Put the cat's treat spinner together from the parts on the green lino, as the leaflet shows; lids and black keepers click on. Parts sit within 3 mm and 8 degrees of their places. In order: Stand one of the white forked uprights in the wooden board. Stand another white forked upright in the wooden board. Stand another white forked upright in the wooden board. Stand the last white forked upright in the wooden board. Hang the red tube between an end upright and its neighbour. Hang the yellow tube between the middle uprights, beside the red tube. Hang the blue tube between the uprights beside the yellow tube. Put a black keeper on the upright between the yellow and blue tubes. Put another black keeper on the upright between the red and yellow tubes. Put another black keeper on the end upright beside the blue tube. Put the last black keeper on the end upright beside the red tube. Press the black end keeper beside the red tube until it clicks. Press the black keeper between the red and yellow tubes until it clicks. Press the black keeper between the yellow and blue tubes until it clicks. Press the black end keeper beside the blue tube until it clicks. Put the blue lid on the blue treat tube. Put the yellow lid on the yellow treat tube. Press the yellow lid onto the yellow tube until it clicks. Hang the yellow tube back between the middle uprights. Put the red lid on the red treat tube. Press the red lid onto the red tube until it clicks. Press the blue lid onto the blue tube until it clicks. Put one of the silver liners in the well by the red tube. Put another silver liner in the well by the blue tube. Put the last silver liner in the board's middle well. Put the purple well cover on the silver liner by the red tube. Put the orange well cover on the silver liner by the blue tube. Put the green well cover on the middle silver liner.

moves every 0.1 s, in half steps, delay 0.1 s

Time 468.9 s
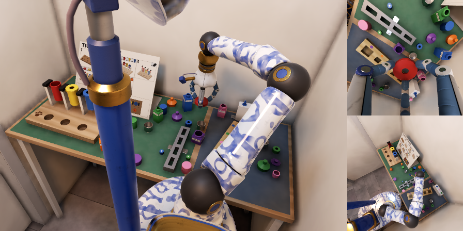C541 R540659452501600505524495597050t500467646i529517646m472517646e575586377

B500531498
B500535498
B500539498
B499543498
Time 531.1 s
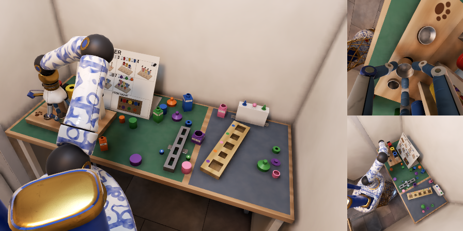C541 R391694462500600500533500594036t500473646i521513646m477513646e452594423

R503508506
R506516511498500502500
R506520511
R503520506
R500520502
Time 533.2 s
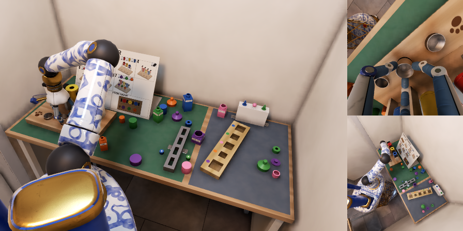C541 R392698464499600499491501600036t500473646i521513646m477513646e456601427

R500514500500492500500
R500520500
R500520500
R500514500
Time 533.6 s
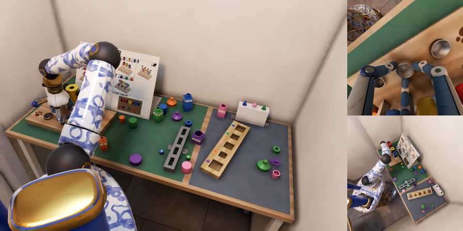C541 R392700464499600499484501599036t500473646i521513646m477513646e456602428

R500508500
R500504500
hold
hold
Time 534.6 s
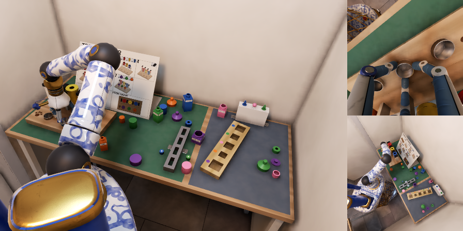C541 R392703464499600499484501599039t500472647i523514647m476514646e456603429

Rt500497500i502501500m498501500
Rt500497500i504502500m497502500
Ri504502500
Rt500498500i504502500m498501500
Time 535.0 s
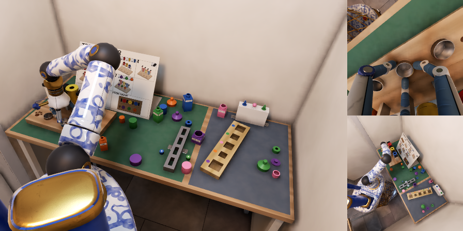C541 R392703464499600499484501599044t500469647i524515647m474515646e456603429

hold
hold
Rm499500500
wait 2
R500488500
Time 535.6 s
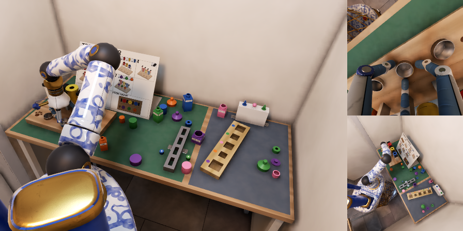C541 R392703464499600499484501599050t500467647i528517647m472516646e456603429

R502472498
R507454484
R519442468500502500500
R534440441500504500500
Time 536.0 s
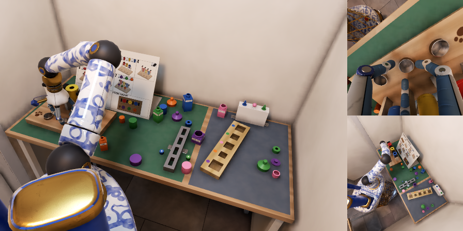C541 R393694461499600499485501599050t500467647i528517647m472516646e458598425

R551444420500508500500
R576450424498510498500
R595458443498510498500
R611468474498510498500e576472422
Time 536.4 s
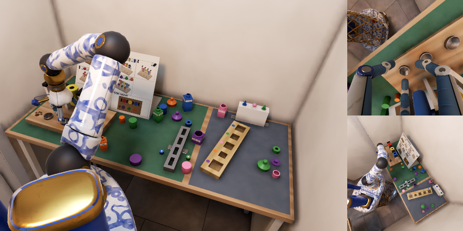C541 R408684446499600500491500600050t500467647i528517647m471516646e470584408

R622478499498512498500
R625486519498514498500
R623492529498514498500
R620494538500514498500
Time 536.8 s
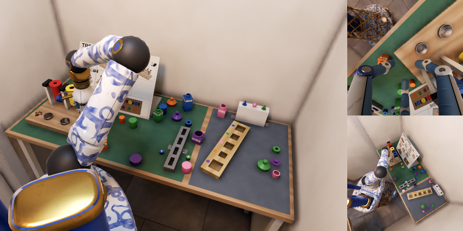C541 R433680448499600499500501600050t500467647i528517647m471516646e484583395

R619496544500514498500
R618496546502514498500
R618498548502514498500e541528489
R619500550502514498500
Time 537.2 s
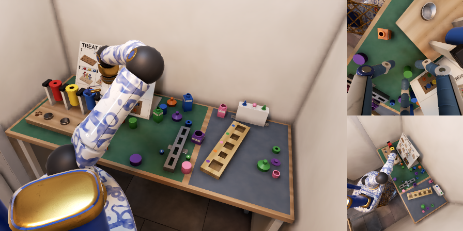C541 R457679457499600499510501600050t500467647i528517647m471516646e493588390

R617500552500514498500
R615500551502514498500
R615500551502514498500
R617498551502512498500
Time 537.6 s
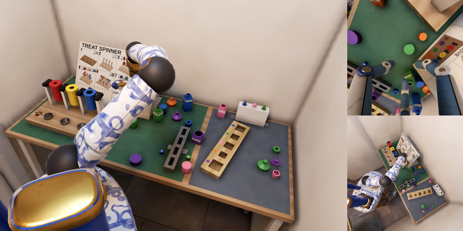C541 R478679466499600499519501598050t500467647i528517647m471516646e498593391

R617498552502512498500
R617500552502512498500
R615502551502510498500
R608516550502508498500
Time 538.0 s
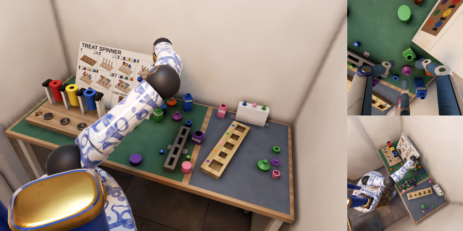C541 R503679476499600499527501596050t500467647i528517647m471516646e502602395

R597530546502508498500
R566550531
R531558515501502496500
R509542506
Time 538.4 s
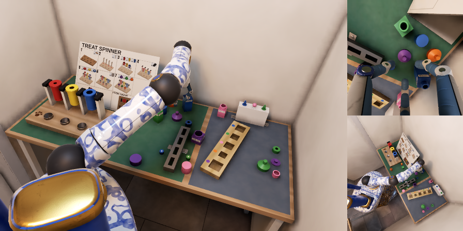C541 R520689483499600499531501595050t500467647i528517647m471516646e503616405

R501518504
hold
hold
hold
hold
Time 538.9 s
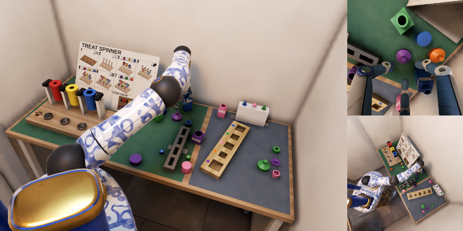C541 R521691484500600500531500595050t500467647i528517647m471516646e504617405

hold
R497512496t500505500i496497500m504498500
R497526494m509495500
R499534492t500505500i496497500
R499532494500502502500t500505500i496498500m504498500
R497532496t500505500i496498500m502499500
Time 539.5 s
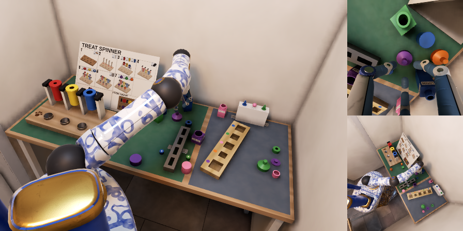C541 R520695483500600500531500595039t500472647i525514647m478513646e505618404

R498532498t500502500i498499500
R500530500t500507497i491495496m510494496
R500526500t500501500i498499500m501500500
R500516500t500506498i493496497m506497497
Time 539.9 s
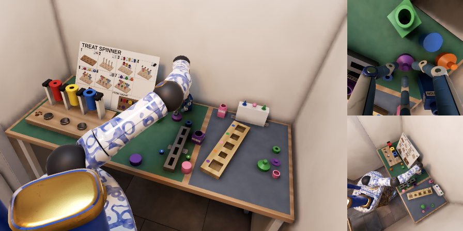C541 R520703482499600500532500595026t500478646i519511645m483510645e506621405

Rt500511496i488493494m511494494
Rt500498501i502501502m497502502
Rt500495502i505503503m494503503
Rt500492503i508505504m491505504
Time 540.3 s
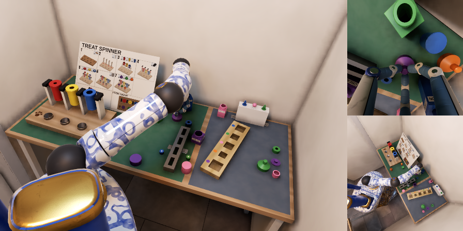C541 R520704482500600500532500595018t500482645i514508644m486508644e506622405

Rt500502501i499500501m501500501
hold
Rt500505500m504498500
Rt500505500i496497500m504497500
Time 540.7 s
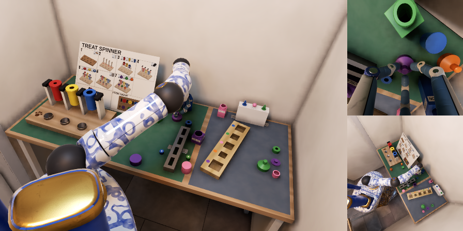C541 R520704482500600500532500595023t500481647i517510646m484510646e506622405

Rt500505500i496497500m504497500
Rt500505500
Rt500505500i496498500m504498500
Rt500501499i498499499m501499499
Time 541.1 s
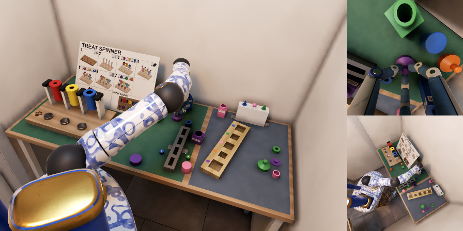C541 R520704482500600500532500595014t500485647i514508647m487508647e506622405

Rt500505497i492496496m508496496
Rt500510494i486492491m513492491
Rt500513493i484491490m516491490
hold
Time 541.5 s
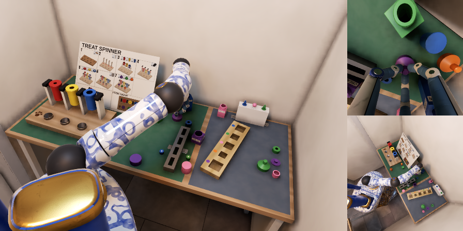C541 R520704482500600500532500595011t500487646i512507646m488507646e506622405

hold
R498482500
R498462498
R493432495
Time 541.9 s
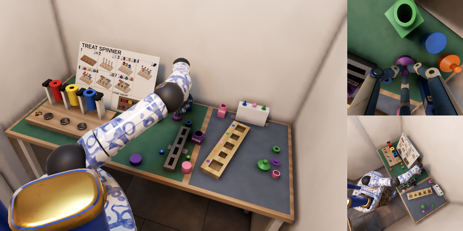C541 R520702482500600500532500595010t500487646i512507646m488507646e506620404

R484408493
R465394484
R443398476500500500500
R418416464
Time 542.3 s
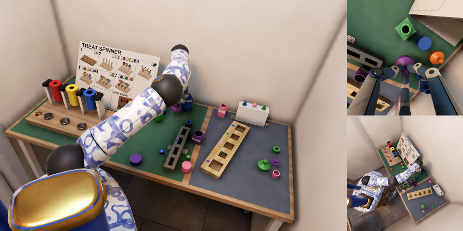C541 R516686481500600500532500595010t500487646i512507646m488507646e504611401

R401438455
R389464448
R383482448
R381494448
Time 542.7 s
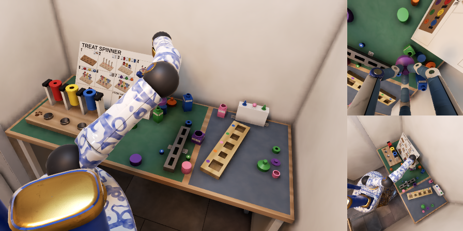C541 R494671471501600501532499595010t500487646i512507646m488507646e499593390

R381500448
R379502448
R378502451498502502500
R374504455
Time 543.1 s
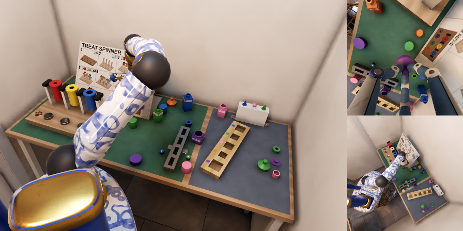C541 R473671462501600501532499595010t500487646i512507646m488507646e493586386

R373506461
R371506470
R370508478
R370510486
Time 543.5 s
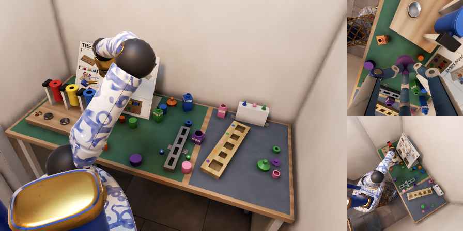C541 R444672454501600501533499594010t500487646i512507646m488507646e481578390

R371510494
R371512505e445512567
R371512515
R373516527
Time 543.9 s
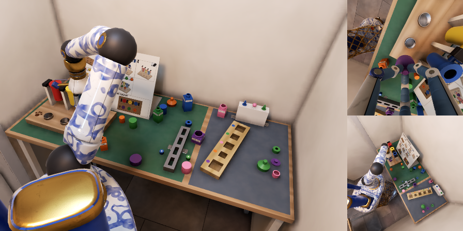C541 R417674453501600500533499594010t500487646i512507646m488507646e468580403

R376516536500502502500
R377518542
R380518544
R382518543
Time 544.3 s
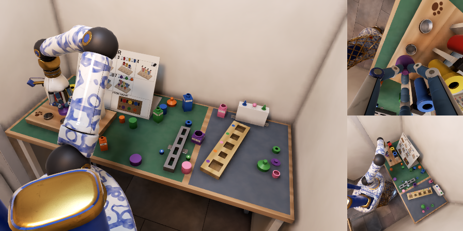C541 R392678461501600500534500594010t500488646i512507646m488507646e451589419

R389520540
R418534533503500504500
R451544521
R479532510
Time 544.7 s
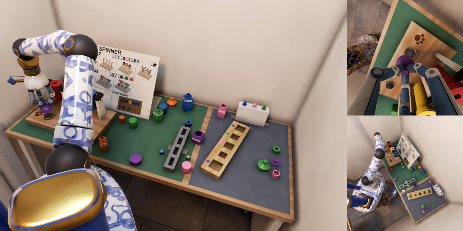C541 R372684468500600500534500594010t500488646i512507646m488507646e437599428

R495514505
hold
hold
R502500500
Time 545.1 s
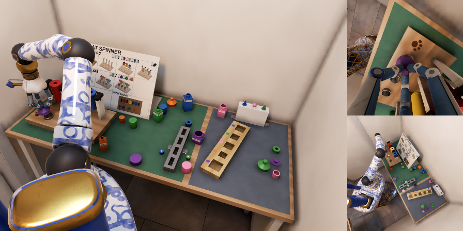C541 R370687469500600500534500594010t500488646i512507646m488507646e436600428

hold
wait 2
R503510504
R505520507e504520513
R506526511e509528517
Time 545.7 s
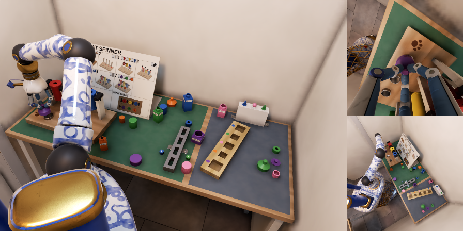C541 R370688469500600501534499594010t500488646i512507646m488507646e437600429

R506526509e509526515
R503524506
R502522502
R500520500
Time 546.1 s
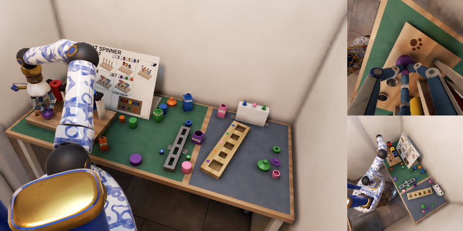C541 R371694471500600501534500594010t500488646i512507646m488507646e438605431

R500518500
hold
hold
hold
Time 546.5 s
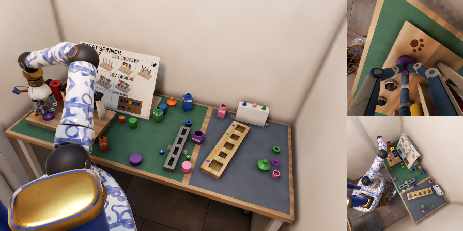C541 R371697471500600501534500594010t500488646i512507646m488507645e438607432

Rt500506498i492496496m508496496
Rt500499500i499500500m501500500
Ri501500500m499500500
Rt500498500i501501500m499501500
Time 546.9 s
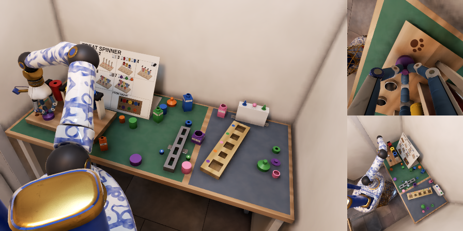C541 R371697471499600501534500594013t500486646i513507646m487507646e438607432

Rt500498499i502501499m498501499
Rt500498500m498501500
Rt500497500i503502500m496502500
Rt500496500m497502500
Ri503502501m497502501
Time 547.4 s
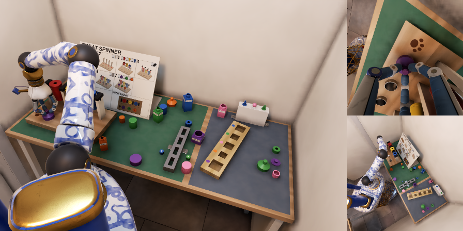C541 R371697471499600501534500594020t500482646i516509646m484509646e438607432

Rt500497501
Rt500498501
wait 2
R500488500t500498500i502501500m498501500
R500470500500498500500
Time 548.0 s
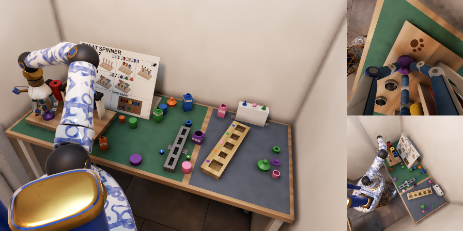C541 R371697471500600501534500594025t500479647i518510646m482510647e438607432

R502444500500486500500i502501500
R502424498500472500500m499501500
R500412498500452500500
R500410498500438500500
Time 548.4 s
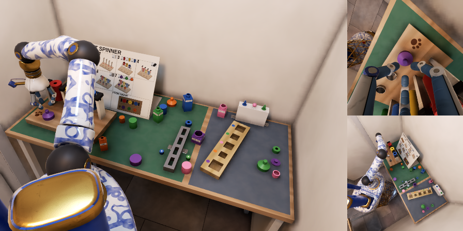C541 R371682471499600501515499599029t500477647i520511646m480511647e440602429

R504416499500432498500
R513426502500430498500
R533450504500430498500
R556470508500430498500
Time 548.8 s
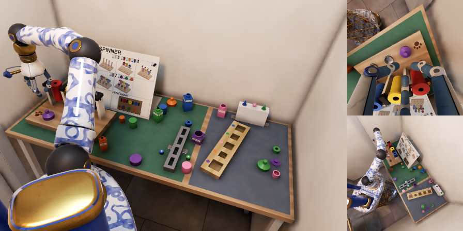C541 R374667472499600500466499594030t500477647i520511646m480512647e443599428

R571482510500430498500
R575484511500430500500
R581482510500430500500
R585480511500434498500
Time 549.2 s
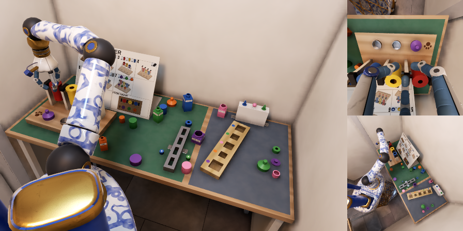C541 R388664473499600500429499570030t500477647i520511646m480512647e453599427

R577482511500446498500
R563486509500462498500
R538492506500480498500
R514496502
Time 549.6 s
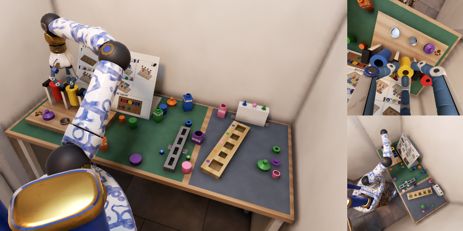C541 R403660475499600500409499542030t500477647i520511646m480512647e464600424

hold
R500500500500500500500
hold
hold
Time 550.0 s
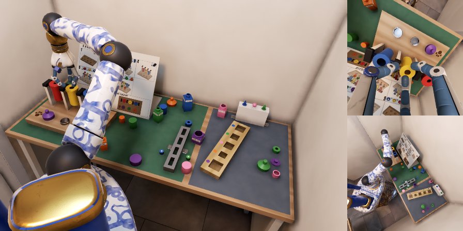C541 R403660475500600500409500541030t500477647i520511646m480512647e466600424

B501500494
B502500483
B503500470
B505501458
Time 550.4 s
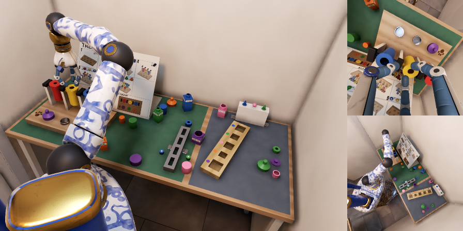C541 R409660478500600500411500545030t500477647i520511646m480512647e469600423

B506501447
B507501437
B508500430
B509500425
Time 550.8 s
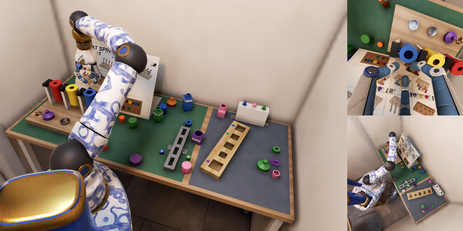C541 R428660484500600500418500557030t500477647i520511646m480512647e477600422

B509500421
B509501419
B509501420
B509501423
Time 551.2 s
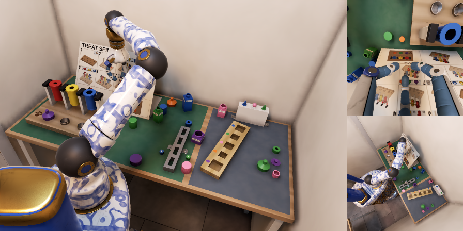C541 R463660488500600500435500576030t500477647i520511646m480512647e497600414

B509501428
B508500434
B506500443
B505500453
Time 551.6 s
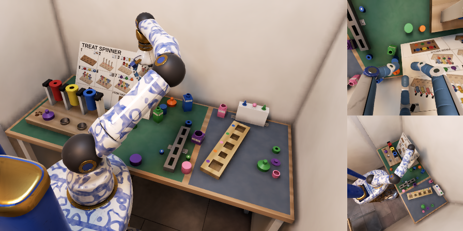C541 R487660485499600500450500586030t500477647i520511646m480512647e506600408

B504501465
B503501477
B501500489
hold
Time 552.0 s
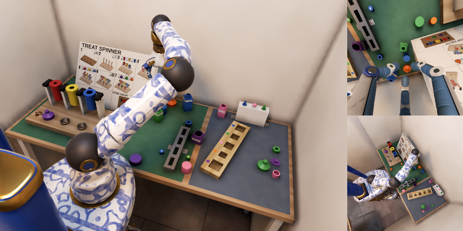C541 R499660482499600500458500591030t500477647i520511646m480512647e512600402

hold
hold
R516514511500484500500
R534530522500466500500
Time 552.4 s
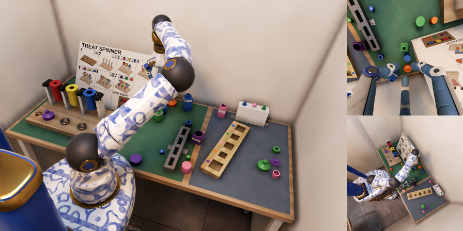C541 R500661483500600500454500589030t500477647i520511646m480512647e512601403

R544542533500448500500
R543542535502436498500
R537542536502430498500
R531540537502430498500
